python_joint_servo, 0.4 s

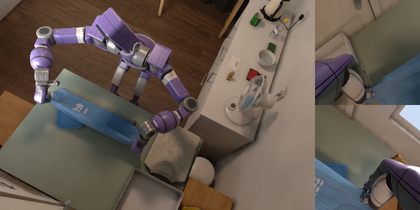R joints 103 65 -64 105 -107 83 -142, 520 -297 951, -25 2 -97, 97 0 -25, 0, tips 16 31 123, 21 46 124, 3 45 124, -13 47 122. L joints 109 65 -72 103 75 -80 38, 526 296 949, -26 -2 -97, -97 0 26, 1, tips 15 -30 124, 21 -46 124, 2 -46 125, -13 -47 122. Torso joints 382. Base. Camera 916 343 2426, -42 -3 -91, -41 90 16
right.servo_j([1.795, 1.140, -1.124, 1.832, -1.873, 1.449, -2.484])
right.gripper.move(0.000)
right.move_thumb(0.016, 0.031, 0.123)
right.move_index(0.021, 0.046, 0.124)
right.move_middle(0.003, 0.045, 0.124)
right.move_ring(-0.013, 0.047, 0.122)
left.servo_j([1.902, 1.138, -1.263, 1.800, 1.310, -1.399, 0.655])
left.gripper.move(0.001)
left.move_thumb(0.015, -0.030, 0.124)
left.move_index(0.021, -0.046, 0.124)
left.move_middle(0.002, -0.046, 0.125)
left.move_ring(-0.013, -0.047, 0.122)
torso.move(0.382)
base.move(0.000, 0.000, 0.000)

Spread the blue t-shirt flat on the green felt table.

right.servo_j([1.773, 1.061, -1.147, 1.704, -1.908, 1.414, -2.533])
right.move_thumb(0.019, 0.061, 0.110)
right.move_index(0.019, 0.028, 0.115)
right.move_middle(0.005, 0.037, 0.120)
right.move_ring(-0.013, 0.048, 0.122)
left.servo_j([1.872, 1.060, -1.280, 1.676, 1.281, -1.367, 0.610])
left.gripper.move(0.000)
left.move_thumb(0.019, -0.066, 0.109)
left.move_index(0.018, -0.028, 0.114)
left.move_middle(0.005, -0.038, 0.119)
